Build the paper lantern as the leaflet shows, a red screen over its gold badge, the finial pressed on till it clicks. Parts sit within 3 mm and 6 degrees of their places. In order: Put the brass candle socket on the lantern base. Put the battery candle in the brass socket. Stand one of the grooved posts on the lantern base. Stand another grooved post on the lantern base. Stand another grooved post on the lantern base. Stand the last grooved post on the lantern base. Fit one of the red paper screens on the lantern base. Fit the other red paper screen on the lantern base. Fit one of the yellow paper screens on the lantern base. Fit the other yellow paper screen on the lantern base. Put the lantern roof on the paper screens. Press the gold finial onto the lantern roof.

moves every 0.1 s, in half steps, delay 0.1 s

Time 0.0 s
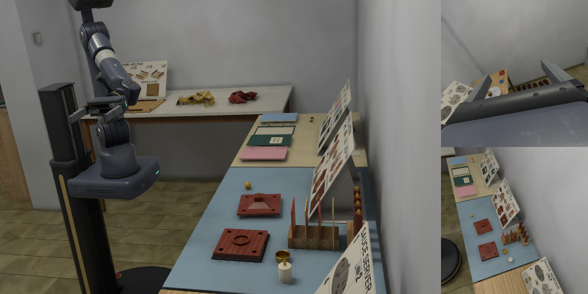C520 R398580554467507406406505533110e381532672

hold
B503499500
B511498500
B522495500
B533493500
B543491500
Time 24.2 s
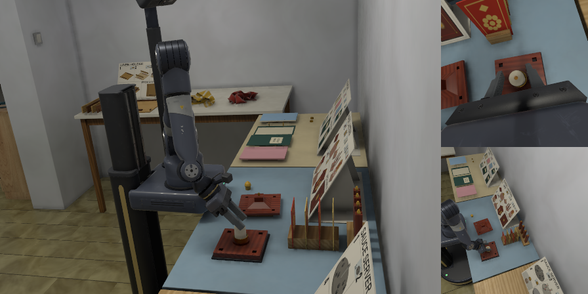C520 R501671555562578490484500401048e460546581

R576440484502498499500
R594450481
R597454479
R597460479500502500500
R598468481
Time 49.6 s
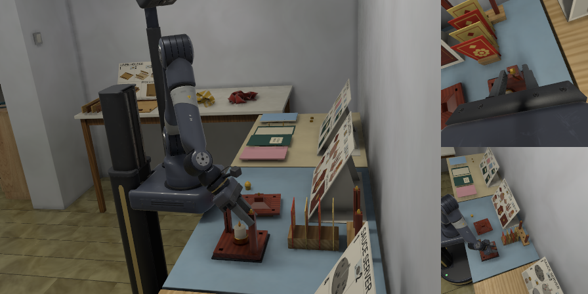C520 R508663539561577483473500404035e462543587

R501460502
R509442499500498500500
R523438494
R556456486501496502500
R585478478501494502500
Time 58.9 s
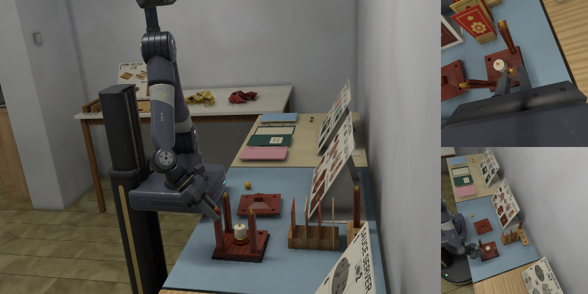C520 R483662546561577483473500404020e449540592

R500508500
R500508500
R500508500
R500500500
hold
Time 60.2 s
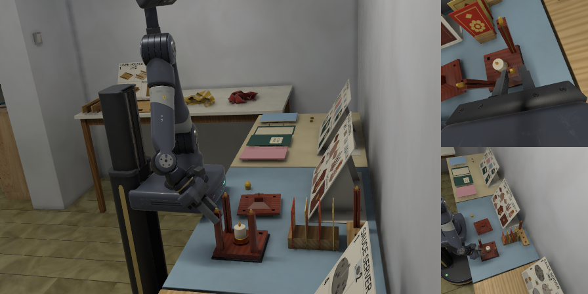C520 R483663546562577483473500404032e449541590

hold
hold
hold
hold
R500478500
R500456500500498500500
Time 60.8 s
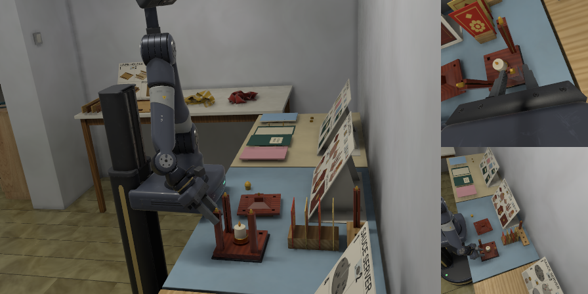C520 R483663546562577483473500404036e449541590

R509442503500492500500
R524438503500486500500
R542454505500476500500
R558474506500468500500
R568484507499462498500
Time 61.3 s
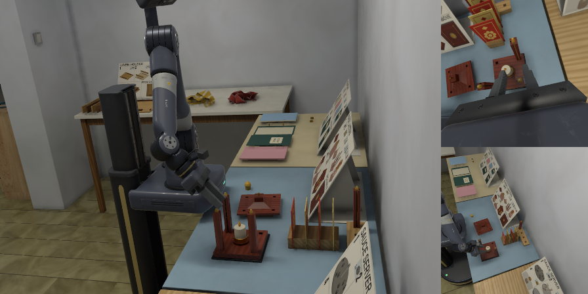C520 R488650546563577489484500401036e452536602

R573488508499462498500
R576490508502464499500
R582490506502462499500
R584492505500462500500
R585494507500464500500
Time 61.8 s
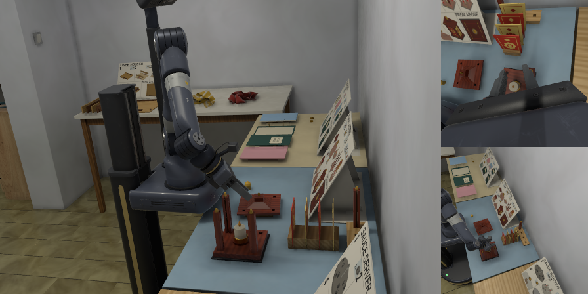C520 R508646548563577513519500402036e459539596

R585496507502464499500
R585500507502464499500
R588502507500464500500
R591500508499462498500
R589502509499462498500
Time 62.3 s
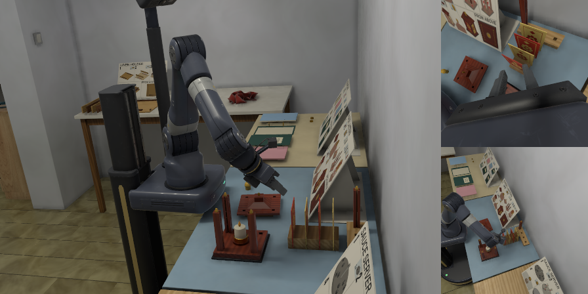C520 R532646550554577534552501415036e472545587

R592502510502464499500
R593502511502464499500
R591504512500464500500
R590506514500464500500
R591506515500464500500
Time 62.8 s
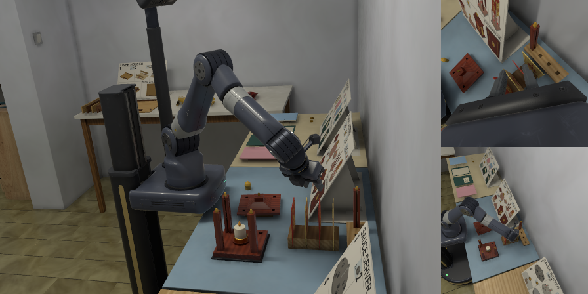C520 R557647552539577551579501438036e491557579

R592506517500466500500
R589508519499466498500
R576508518499470498500
R560506517499478498500
R541504513498486497500
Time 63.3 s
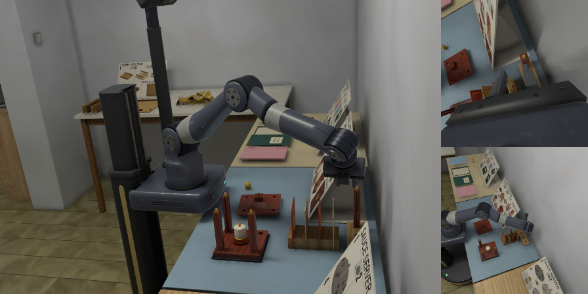C520 R582649557519577561595502468036e511579575

R525502507498492497500
R511500505499496498500
hold
hold
hold
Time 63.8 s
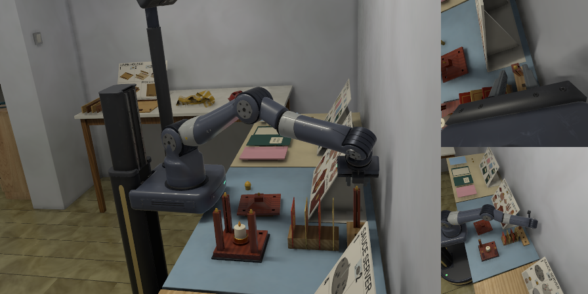C520 R588650559515577561597501475036e516586576

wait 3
R497498499
hold
hold
R498498501
hold
R499498503
R502506513
R504516524
R505534525
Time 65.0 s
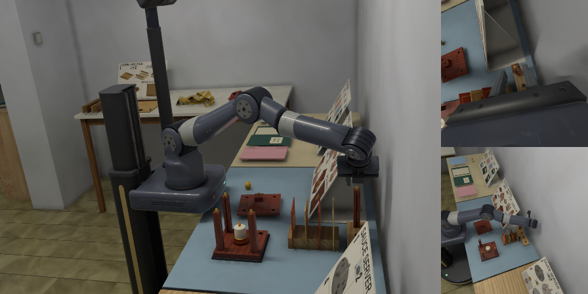C520 R589651560515577561597500475036e516586576

R505546521
R502546513
R499538506
R498528501
R497522499
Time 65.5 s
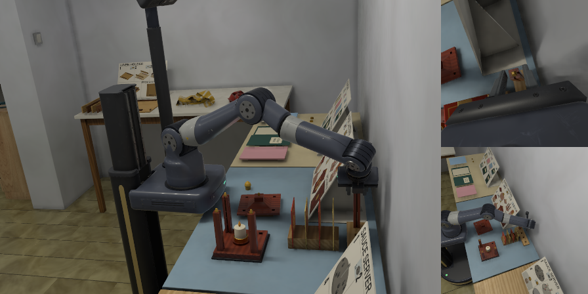C520 R590662564515577561597500475036e518587577

hold
hold
R498498501
hold
hold
R498498501500500500465
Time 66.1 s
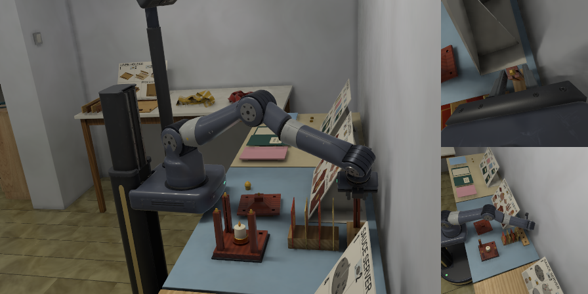C520 R590665564515577561597501475036e518589577

hold
hold
hold
hold
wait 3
R497480499
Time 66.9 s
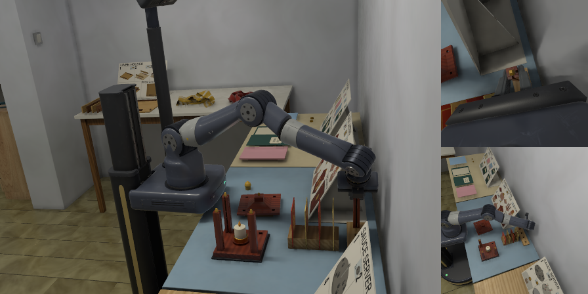C520 R590665564515577561597501475020e518589577

R497460499502502499500
R494450502503514498500
R489452505506526498500
R487454506506534498500
R486460505505536497500
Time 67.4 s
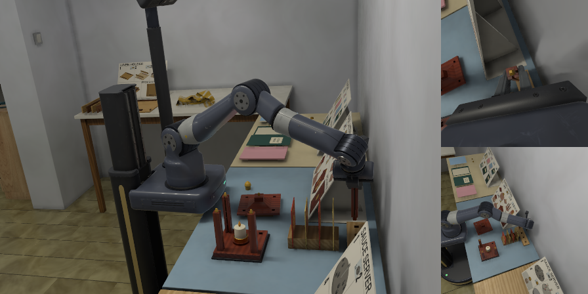C520 R588655564525575561593500462020e514580578

R483460504504534495500
R482462503502534496500
R481464501502534496500
R480462502503534493500
R478462503502534492500
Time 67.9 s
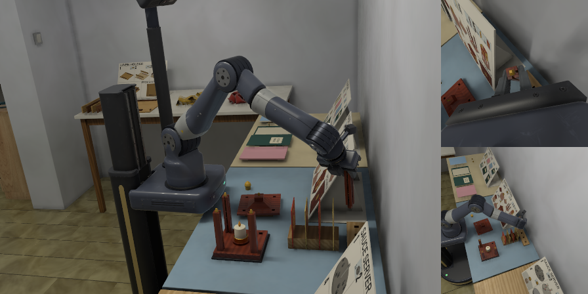C520 R584645565547572551575499434020e503563584

R476464504502534492500
R473464507503534491500
R465464509503534491500
R453468513503532491500
R440470519504534492500
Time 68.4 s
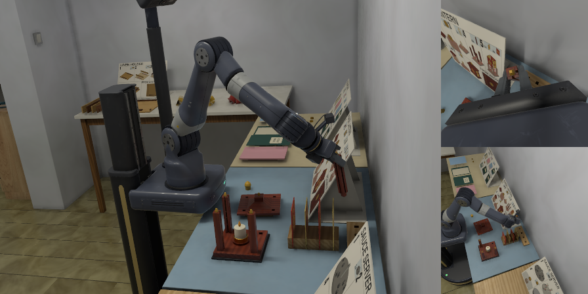C520 R576635567567566534549495413020e489548593

R424482523505532497500
R412494527507530500500
R406508526512528504500
R404520527512526506500
R404532520510528508500
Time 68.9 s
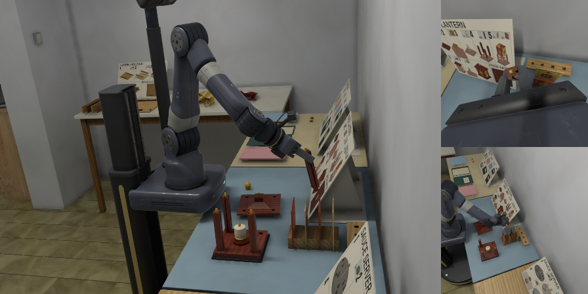C520 R554633573575564517521502402020e472537607

R408538510508528509500
R409546495505530511500
R415550479500532514500
R420554465496530515500
R426556456494530516500
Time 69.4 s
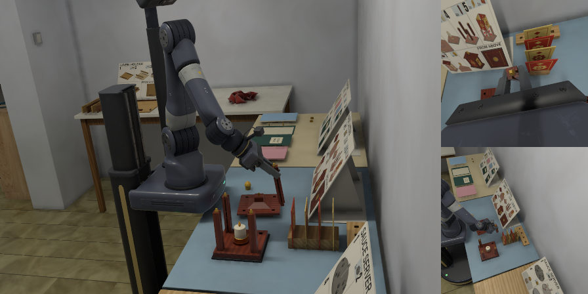C520 R529645573571570499492506401020e462534614

R436556457494526516500
R449550465495520513500
R467538477496512508500
R486524490498504504500
R495512496499502503500
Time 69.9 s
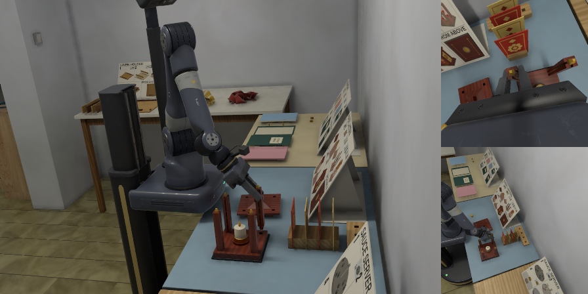C520 R515658564562577484474500403020e463536606

hold
hold
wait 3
R503500501
hold
hold
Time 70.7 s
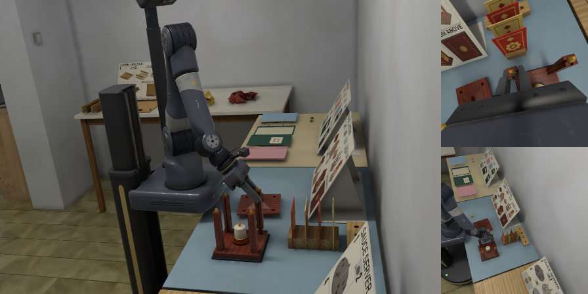C520 R515659564561578483473500404020e464536605

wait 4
R497500499
R494504499
R494508499
R497510499
R500510500
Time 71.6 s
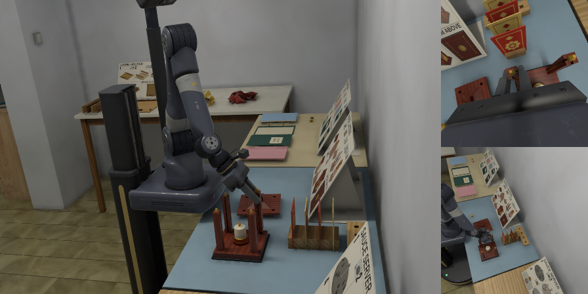C520 R514660564561578483473500404020e464537604

R500510500
R500510500
R500510500
R500510500
R500508500
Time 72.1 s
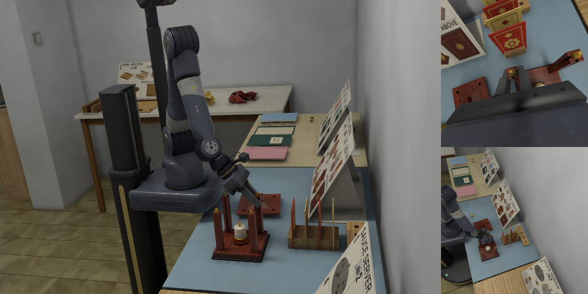C520 R514663564561578483473500404020e466538600

R499510498
R499510498
R500500500
R500500500
hold
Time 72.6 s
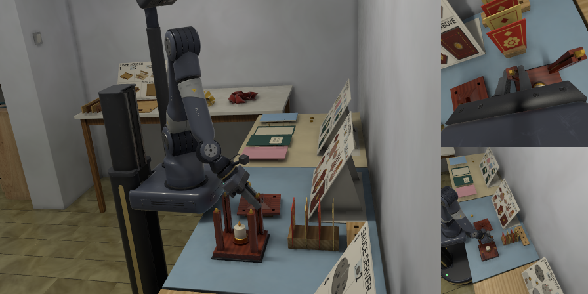C520 R514664564561577483473500404020e467539598

hold
hold
hold
R500500500500500500515
hold
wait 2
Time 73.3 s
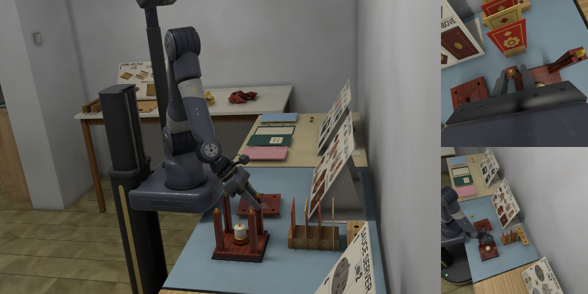C520 R514664564561578483473500404034e467539598

hold
hold
hold
hold
R498486501
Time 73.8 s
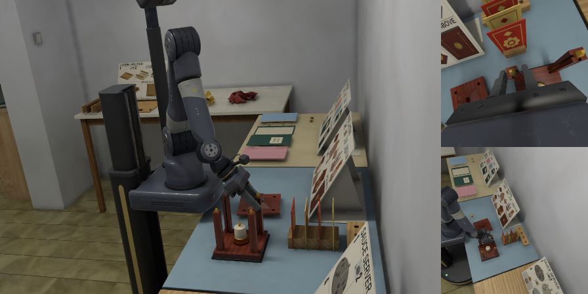C520 R514664564561578483473500404035e467539598

R498472501
R498456501
R500448500500502500500
R508454494500512500500
R521468488503524501500
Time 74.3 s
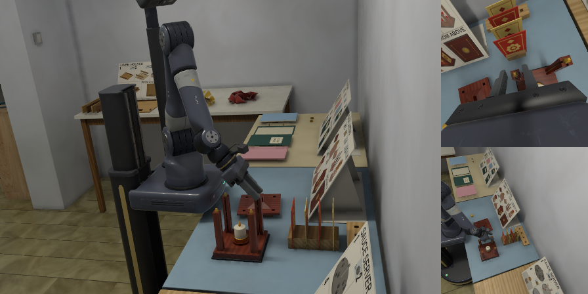C520 R514654564561577482471500404035e462535608

R527486483503532501500
R531496481501536502500
R534500482501538502500
R535502483501538502500
R535502483500538500500
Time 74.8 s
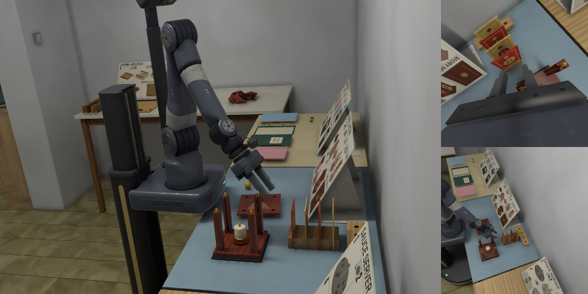C520 R522652559551579465443501418035e464534614

R533502484501536502500
R529504490500536500500
R526502492500538500500
R527498493499538498500
R524500496499538498500
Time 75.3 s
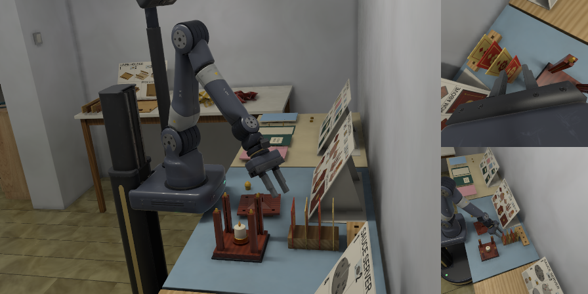C520 R530653556537579451420500440035e472536613

R520500498500536500500
R520502501500536500500
R519502504499538498500
R516502506499538498500
R512502506500536500500
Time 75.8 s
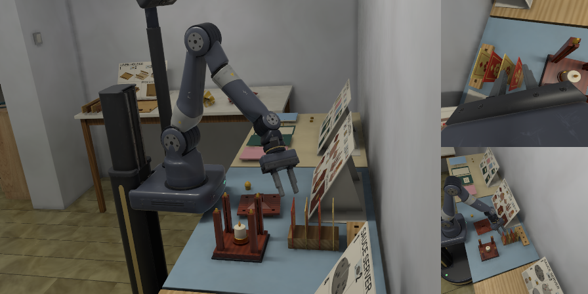C520 R536653556515578440403500476035e482539613

R510504508502538499500
R510506510502538499500
R508506512500536500500
R506506513500532500500
R504506512500528500500
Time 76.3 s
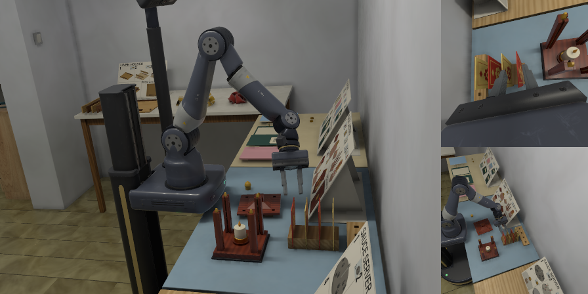C520 R539655559493578438401500511035e492543614

R501504509500520500500
R501502504500512500500
R498502501500506500500
hold
hold
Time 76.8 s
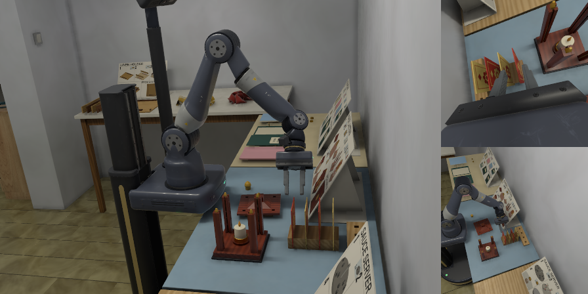C520 R540656560485578440403500525035e497545614

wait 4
R497498499
hold
hold
hold
R491510484502500499484
R485522471
R486538473501502502500
R491546484
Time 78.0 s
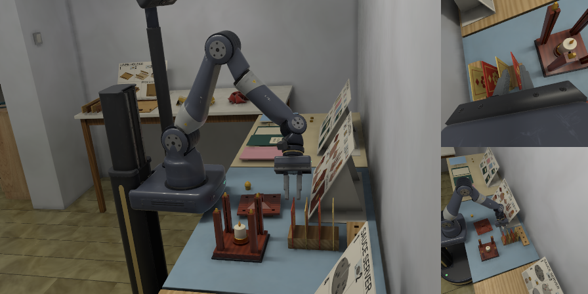C520 R538659556485579440403500525020e497546611

R494542492500500500500
R496530498
R498516501
hold
hold
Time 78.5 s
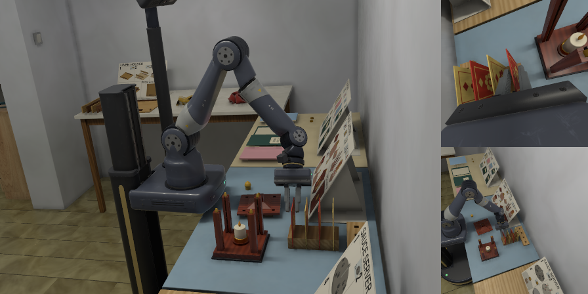C520 R537668555484579440403500525019e503551608

hold
R497498499500500500482
hold
hold
hold
hold
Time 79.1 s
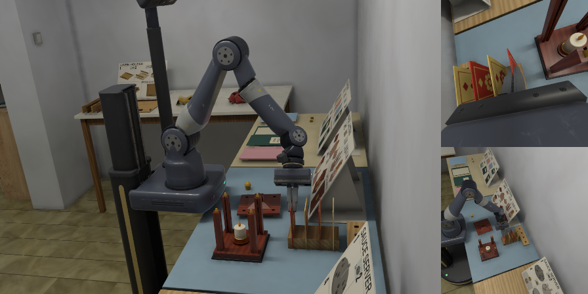C520 R537667555484579440403500525002e503551608

hold
R500482500
R500462500
R493440497
R484426494
R465420488497502499500
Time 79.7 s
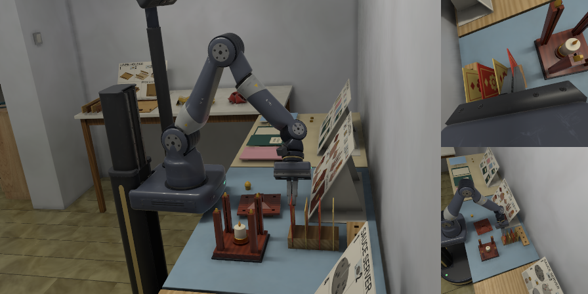C520 R537660555484579440403500525002e498547610

R451420482
R443422481497502499500
R443422481498502497500
R441422485499502496500
R440428490499502496500
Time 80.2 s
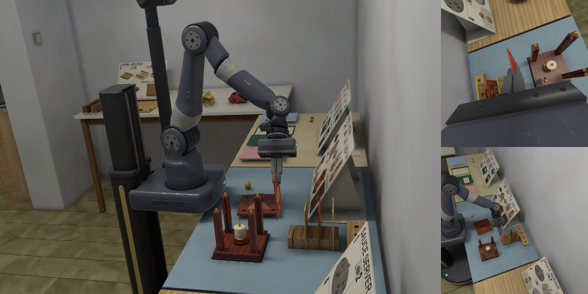C520 R525638551485578439404502526002e477537616

R440448498500500500500
R445470504502500503500
R459488504503500505500
R475502503
R488506501499500503500
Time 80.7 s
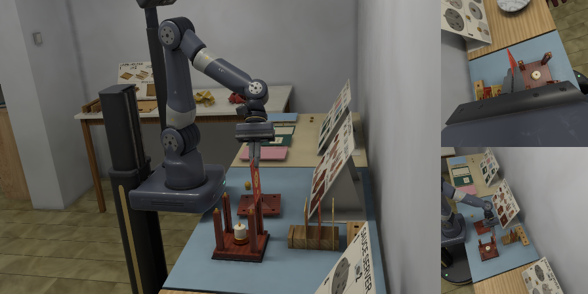C520 R510627550485579441404502526002e461533623

hold
hold
hold
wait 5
R497500502
R497502502
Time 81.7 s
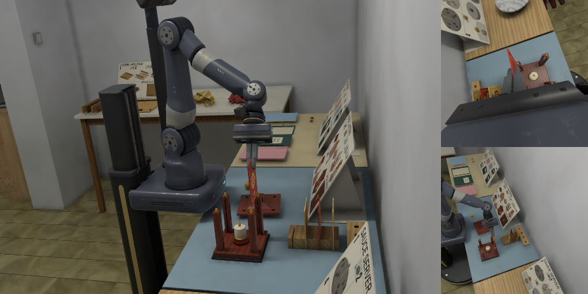C520 R509627550484579440404500526002e460533624

R498506501
R500508500
R500508500
R499510498
R499510498
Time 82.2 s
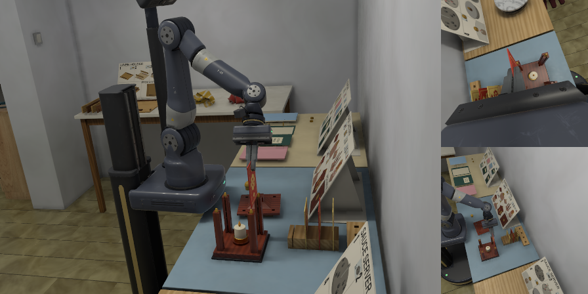C520 R508629551484579440404500527002e461533623

R500510500
R498510501
R498510501
R499510498
R500508500
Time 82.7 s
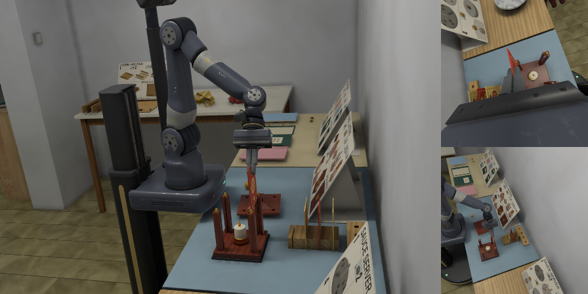C520 R508632551484579440404500527002e462533622

hold
hold
hold
R499516498
R499536498
R500552500
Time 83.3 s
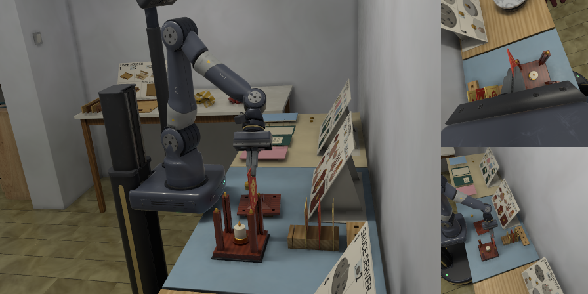C520 R508634551484579440404501526002e464533621

R500562500503500501500
R500570500
R500568500
R501560502500498500500
R501552502
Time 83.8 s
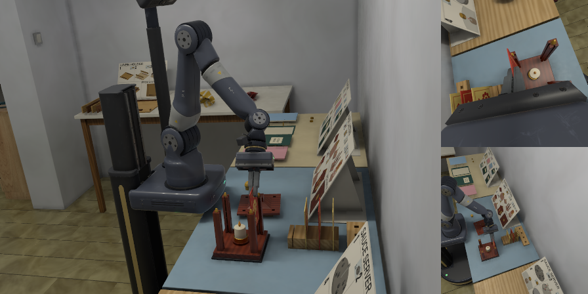C520 R508651551483579441404500527002e476537613

R498544501
R498532501
R500524500
R500518500
hold
